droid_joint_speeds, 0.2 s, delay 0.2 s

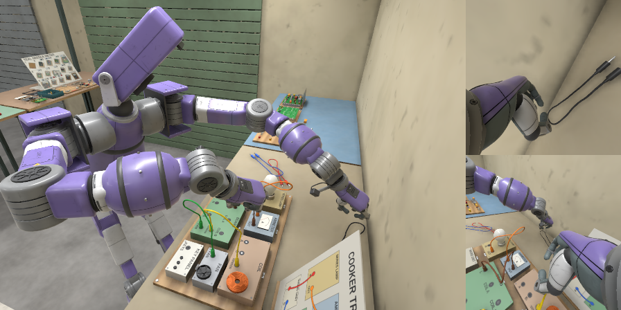R joints 127 22 -92 85 112 -51 11, 519 98 229, -28 22 -93, 58 81 2, 14, tips 17 27 106, 17 67 108, 6 44 74, -10 40 66. L joints 119 44 -114 54 65 -44 29, 687 457 69, -5 38 -92, -99 -13 0, 7, tips 18 -31 107, 18 -63 108, 6 -43 75, -10 -41 67. Torso joints 401. Base. Camera 868 -306 694, -60 62 -50, 71 70 1

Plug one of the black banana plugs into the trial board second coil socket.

[-0.02, 0.20, 0.17, -0.14, 0.17, -0.32, -0.31, 0.86, 0.000, 0.000, 0.000, 0.000, 0.000, 0.000, 0.000, 0.000, 0.000, 0.000, 0.000, 0.000, -0.17, -0.11, 0.02, -0.19, -0.05, 0.11, 0.07, 0.93, 0.000, 0.000, 0.000, 0.000, 0.000, 0.000, 0.000, 0.000, 0.000, 0.000, 0.000, 0.000, 0.000, 0.000, 0.000, 0.00]
